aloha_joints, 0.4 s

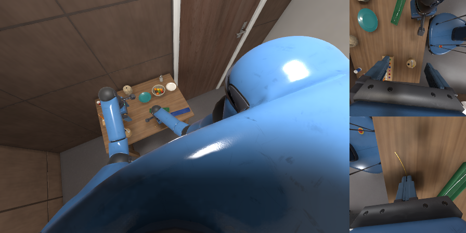R joints -10 7 66 0 -73 100, 453 -151 792, 0 0 -100, 100 -1 0, 1. L joints -23 23 93 4 -112 96, 527 13 1055, 4 -8 -100, -95 31 -6, 94. Torso joints 831. Camera 78 -35 1734, 33 -24 -91, -59 -81 0
[-0.399, 0.394, 1.620, 0.063, -1.947, 1.673, 1.00, -0.170, 0.129, 1.157, 0.003, -1.283, 1.751, 0.01, 0.831]

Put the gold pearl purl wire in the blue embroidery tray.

[-0.400, 0.394, 1.622, 0.063, -1.948, 1.673, 1.00, -0.171, 0.099, 1.279, 0.003, -1.374, 1.752, 0.05, 0.831]
